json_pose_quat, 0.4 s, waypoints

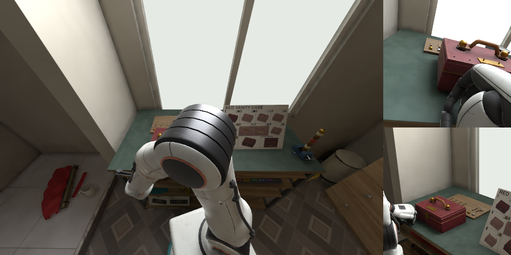R 483 241 5, 33 19 -93, 78 -61 16, 0, tips 25 53 154, 27 79 157, 9 62 94, -14 57 84, -30 58 76. Base. Camera 20 133 708, 70 -22 -67, -30 -95 0
{"arm": {"position": [0.483, 0.241, 0.005], "rotation": [0.008, -0.875, -0.444, -0.193], "gripper": 0.000, "thumb": [0.025, 0.053, 0.154], "index": [0.027, 0.079, 0.157], "middle": [0.009, 0.062, 0.094], "ring": [-0.014, 0.057, 0.084], "little": [-0.030, 0.058, 0.076]}, "base": [0.000, 0.000, 0.000]}

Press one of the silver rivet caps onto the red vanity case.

{"arm": {"position": [0.483, 0.242, 0.032], "rotation": [-0.008, -0.871, -0.461, -0.169], "thumb": [0.025, 0.057, 0.152], "index": [0.027, 0.075, 0.155], "middle": [0.009, 0.063, 0.089], "ring": [-0.015, 0.060, 0.079], "little": [-0.030, 0.059, 0.072]}}
